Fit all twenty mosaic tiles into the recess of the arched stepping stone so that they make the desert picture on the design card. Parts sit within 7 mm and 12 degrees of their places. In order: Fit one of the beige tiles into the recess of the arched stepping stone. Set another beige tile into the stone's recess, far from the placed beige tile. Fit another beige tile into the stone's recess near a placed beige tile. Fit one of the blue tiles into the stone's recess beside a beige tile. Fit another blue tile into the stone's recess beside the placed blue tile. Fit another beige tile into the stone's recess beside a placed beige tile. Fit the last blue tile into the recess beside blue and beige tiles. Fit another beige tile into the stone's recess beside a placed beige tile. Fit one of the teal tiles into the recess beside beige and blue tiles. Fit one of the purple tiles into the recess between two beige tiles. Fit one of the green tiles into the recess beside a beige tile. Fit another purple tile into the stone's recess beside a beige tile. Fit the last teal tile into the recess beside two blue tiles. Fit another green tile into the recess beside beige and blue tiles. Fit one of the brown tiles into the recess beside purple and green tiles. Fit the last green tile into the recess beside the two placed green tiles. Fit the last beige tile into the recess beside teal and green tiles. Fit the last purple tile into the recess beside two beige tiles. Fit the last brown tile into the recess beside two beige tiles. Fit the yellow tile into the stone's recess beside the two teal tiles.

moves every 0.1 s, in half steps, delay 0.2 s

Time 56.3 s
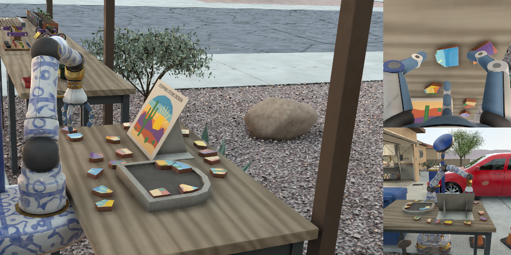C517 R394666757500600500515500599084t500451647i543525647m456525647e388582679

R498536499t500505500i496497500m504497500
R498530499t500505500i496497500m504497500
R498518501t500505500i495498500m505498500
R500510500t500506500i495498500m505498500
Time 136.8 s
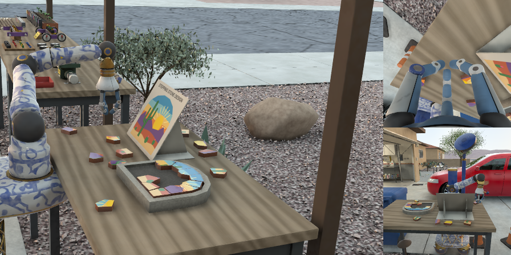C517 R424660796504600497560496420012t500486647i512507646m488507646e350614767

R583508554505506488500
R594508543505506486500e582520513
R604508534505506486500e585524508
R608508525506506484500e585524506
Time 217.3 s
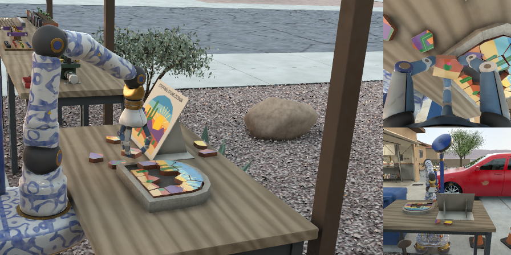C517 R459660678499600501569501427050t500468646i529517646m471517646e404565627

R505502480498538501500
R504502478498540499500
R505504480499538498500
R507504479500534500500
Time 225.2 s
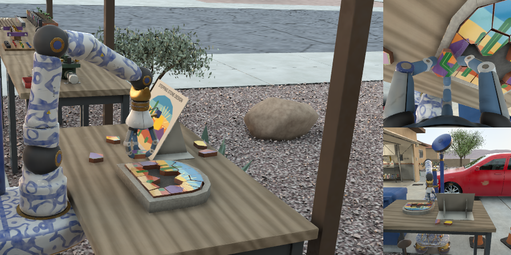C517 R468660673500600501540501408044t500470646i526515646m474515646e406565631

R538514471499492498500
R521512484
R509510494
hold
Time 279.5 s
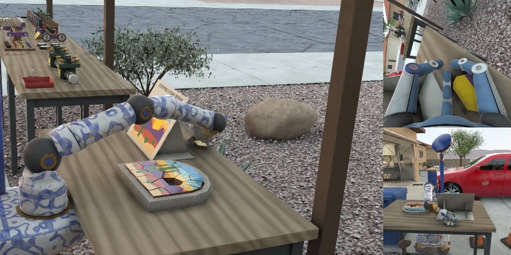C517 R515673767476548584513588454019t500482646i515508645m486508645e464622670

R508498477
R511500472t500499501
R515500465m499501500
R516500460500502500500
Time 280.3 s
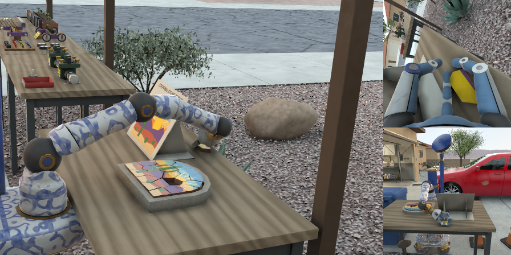C517 R520673754477548585513588454024t500480647i517510646m482510646e467618664

R516500458
R516500458
R513500457500502500500
R513500457
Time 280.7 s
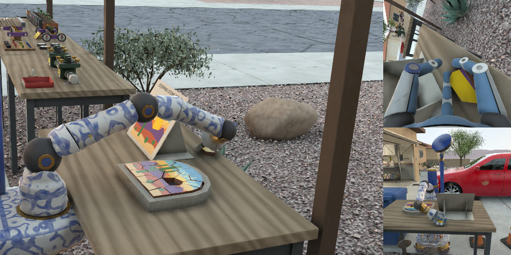C517 R524673746477548585513588454024t500480647i517510646m482510646e469617659

R513498455
R511500458
R511500456
R509500456498500501500
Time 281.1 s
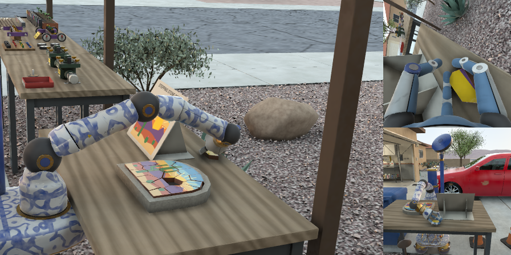C517 R527673737478548585512588454024t500480647i517510646m482510646e470615655

R506498455
R503498456500502500500m501500500
R500500454
R498500455
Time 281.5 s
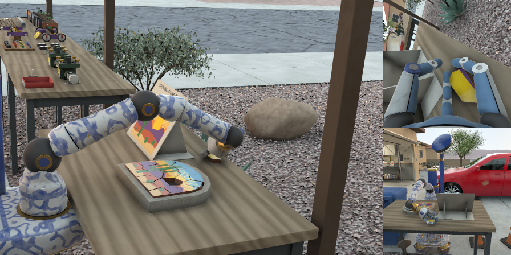C517 R528673727479548585512588453024t500480647i518510646m482510646e470612650

R499500457e497488488
R498500461
R498498469
R500498475
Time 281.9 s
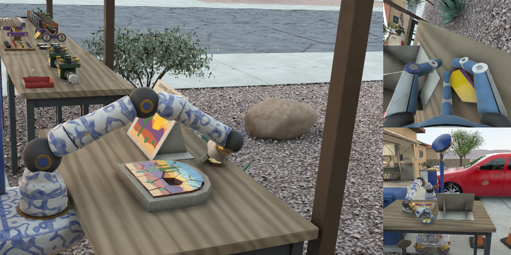C517 R528673719479548585512588453024t500480647i518510646m483510647e469609647

R500500485i499500501
R500500494
R499500498
hold
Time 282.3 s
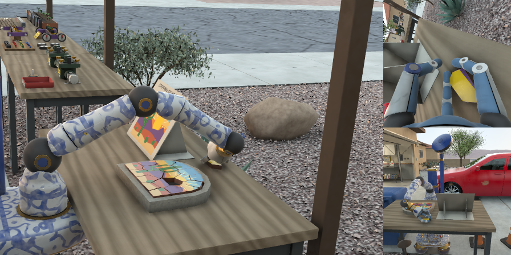C517 R528673715479548585512588453024t500480647i518510647m483510647e469608645

Ri499500499
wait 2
R500496500t500495500i504503499m495502500
R500492500t500489500i510507499m489506500
R499480502t500485500i515509500m485508500
R499472504t500483500i516509501m485509500
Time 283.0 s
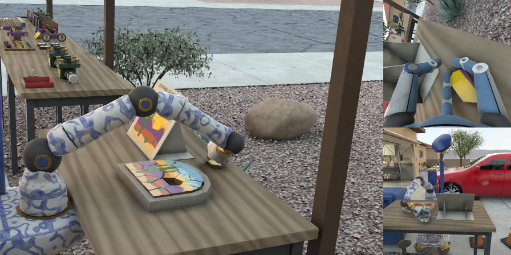C517 R528672715479548585512588453033t500475647i521512646m479512647e469608645

R499470504499500498500t500483500i516509501m485509500
R501476502499498496500t500488500i511506500
R500484500497494490500
R499490498498492484500
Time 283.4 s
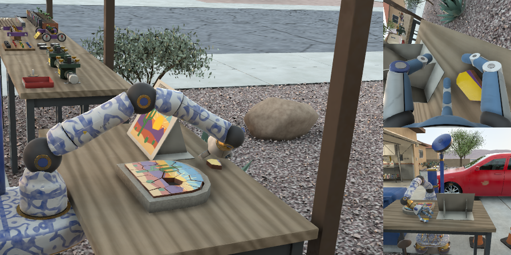C517 R528667716479549585513587453074t500455647i539523647m461522647e468606645

R499492498496488478500
R499492496495484474500
R501494498494480471500
R501494496495480466500
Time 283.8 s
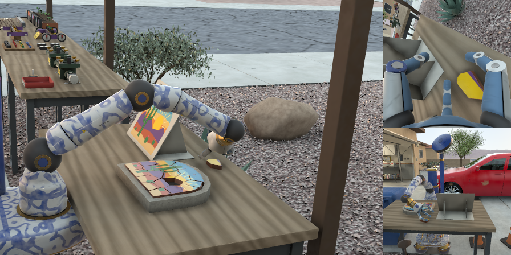C517 R528665715480554582530583452079t500453647i541524647m459524647e466604646

R501496496493478467500
R499496496494476469500
R499496496494476469500
R501496496494476469500
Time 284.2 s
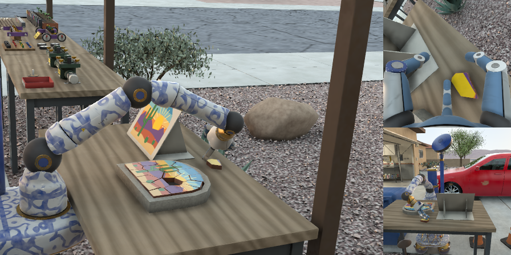C517 R528665714481562576556571456079t500453647i541524647m459524647e465602647

R501496496492476469500
R501496498492474471500
R499496496492474471500
R501498496492472471500
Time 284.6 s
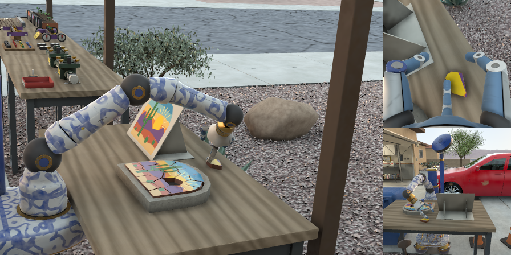C517 R528664713483570569577553465079t500453647i541524647m459524647e463600648

R501498496493472473500
R499498496491472473500
R499496496491472475500
R499496498491470475500
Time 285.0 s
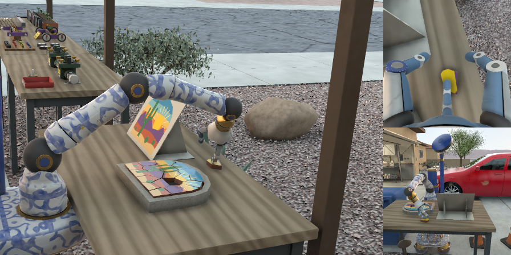C517 R528664712485577562592534480079t500453647i541524647m459524647e462599650

R501498498491470475500
R501498496491470475500
R501498496492468477500
R501498496492468477500
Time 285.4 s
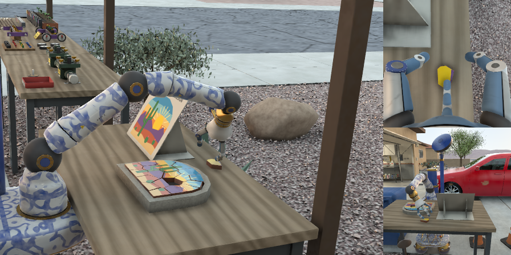C517 R528664711487583554599516499079t500453647i541524647m459524647e461599651

R499498496490468478500
R499498496490468480500
R499498498491466482500
R499500498491466482500
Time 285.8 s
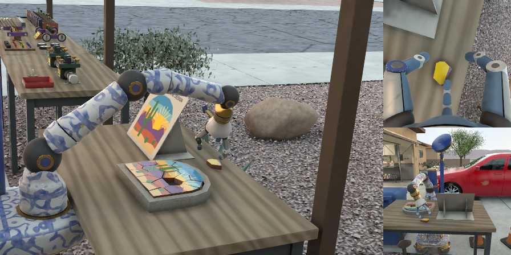C517 R528664710489588546598501522079t500453647i541524647m459524647e460598653

R499500496489466482500
R501498496489466482500
R501498496489466484500
R499500498489466484500
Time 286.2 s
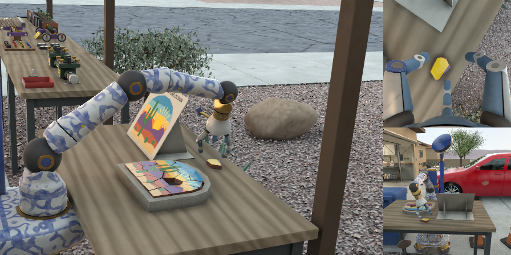C517 R529664709491593536588491546079t500453647i541524647m459524647e460599655

R501500498489464484500
R501500496488464487500
R501500496488464487500
R499498496489464489500
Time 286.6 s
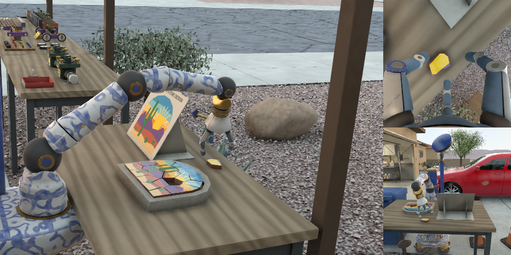C517 R529664708493596527572486568079t500453647i541524647m459524647e459600657

R499498496489464489500
R501500496489464489500
R499500498487464491500
R499500498487464491500
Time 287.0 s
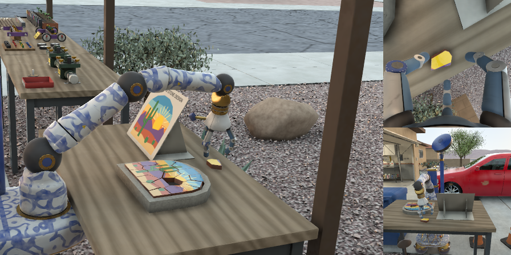C517 R529664707496598518550487585079t500453647i541524647m459524647e459601659

R501500498488464493500
R499500496486464493500
R499500496486466495500
R499500498489470497500
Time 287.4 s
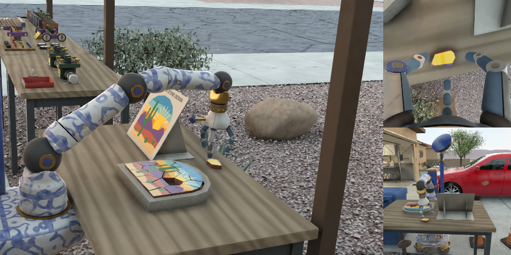C517 R529664706498600508525493596079t500453647i541524647m459524647e459603662

R501500498493476498500
R499502498495482497500
R499498498496490499500
R500498500498496499500
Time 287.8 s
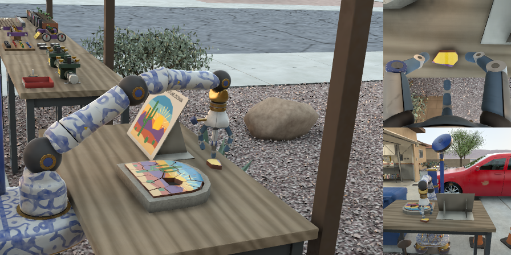C517 R529664705500600501507499600079t500453647i541524647m459524647e459605663

hold
R499500498500500500500
R500500500
R500500500
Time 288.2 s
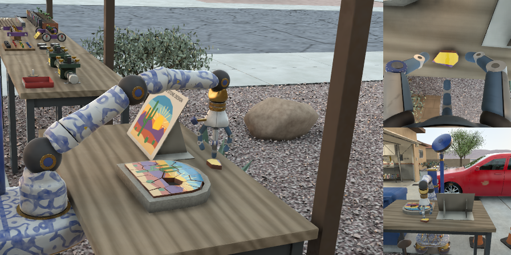C517 R529664705500600500505500600079t500453647i541524647m459524647e459605664

hold
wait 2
R500510500t500505500i496497500m504498500
R501522502
R501534502t500505500i496497500m504498500
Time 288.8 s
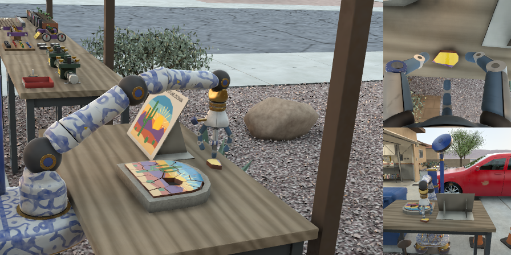C517 R529664705500600500505500600079t500453647i541524647m459524647e459605664

R499538502500502500500t500505500i496498500m504497500
R499536502t500505500i496498500m504497500
R500530500502502499500t500506500i495498500m504497500
R500520500t500506500i496498500m505498500
